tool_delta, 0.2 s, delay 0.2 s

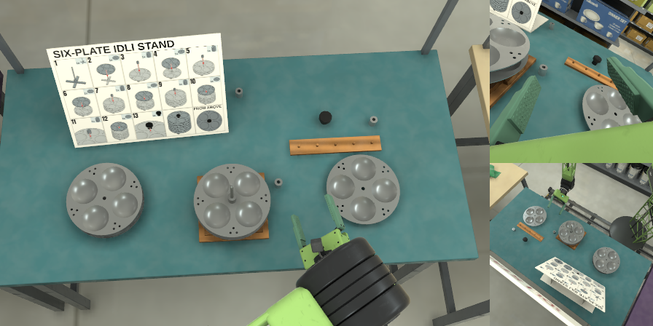R 174 1365 400, -22 24 95, 74 -59 32, 92. Base. Camera 1497, 1 93 36, 100 -1 0

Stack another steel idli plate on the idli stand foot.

R421572470502526452500 B500500500
